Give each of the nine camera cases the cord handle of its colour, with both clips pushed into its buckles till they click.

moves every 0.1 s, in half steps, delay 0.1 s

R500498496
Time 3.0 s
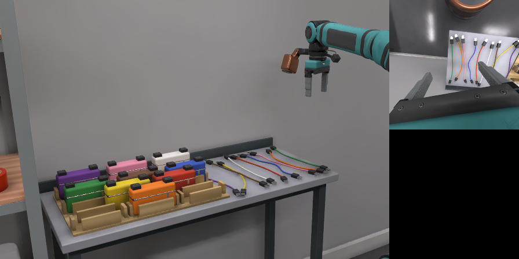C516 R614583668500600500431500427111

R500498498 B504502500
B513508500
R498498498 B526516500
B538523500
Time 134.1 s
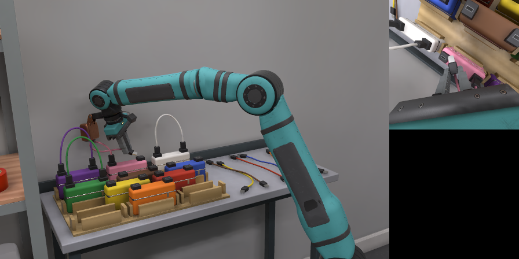C516 R435623635515594530462534414019

R534466521569548602500
R534478517559542601500
R532490515548536596500
R529500513539528588500
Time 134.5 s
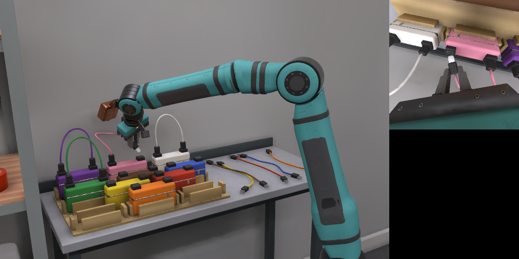C516 R440619639481577561425529440019

R527506511532524579500
R523510508527518566500
R517512504519512548500
R510512501511508533500
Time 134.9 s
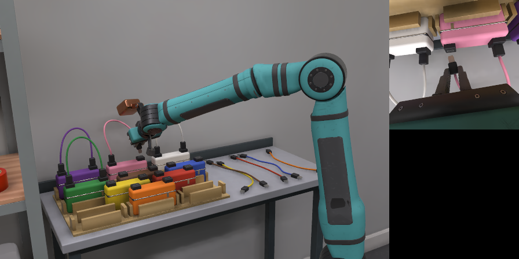C516 R443620640463555575412506453019

R506508499
R504504500
hold
hold
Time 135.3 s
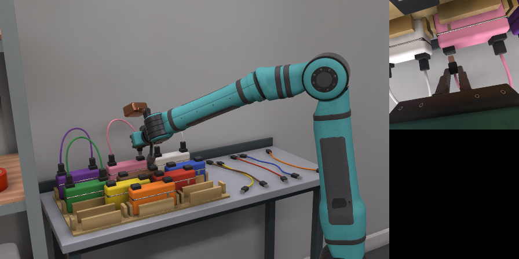C516 R444621640460550577411500454019

hold
hold
hold
R504502500
R504508502502498500500
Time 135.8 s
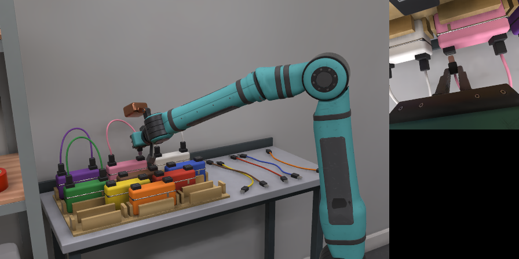C516 R444621641461550577411500454019

R504514502
R502518502
R502520500
R502520500500500502500
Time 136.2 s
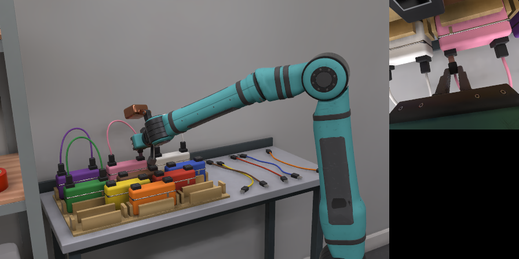C516 R444624641460549577411500454019

R504526500
R502528500
R502526500
hold
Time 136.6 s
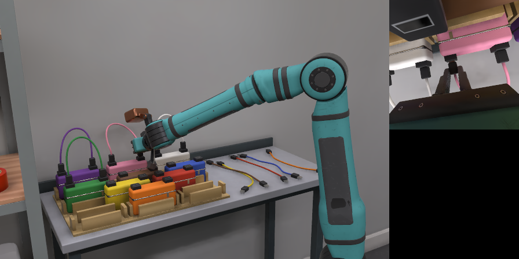C516 R444627641459548578411500454019

R502510500
R502502500
R502500500
hold
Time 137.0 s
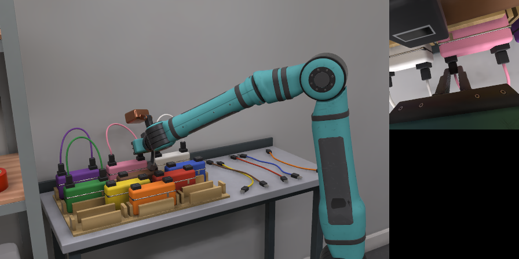C516 R444627641459548578411499454019

hold
hold
hold
hold
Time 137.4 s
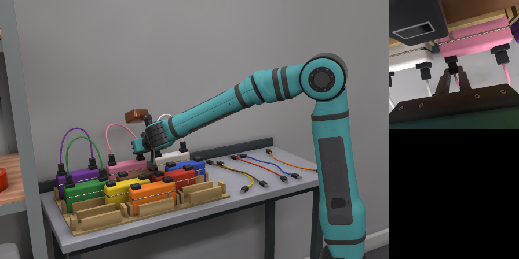C516 R444627641459549577411500454019

R502496500500500500500
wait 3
R502498500500500500511
hold
hold
R506494495
R509490489498500498500
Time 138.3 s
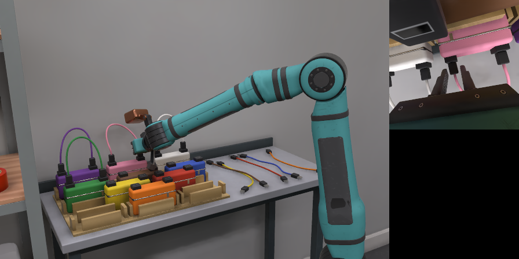C516 R444627641459549577411500454030

R516476478496500498500
R525464471494500497500
R543452465487500493500
R565448463479500488500
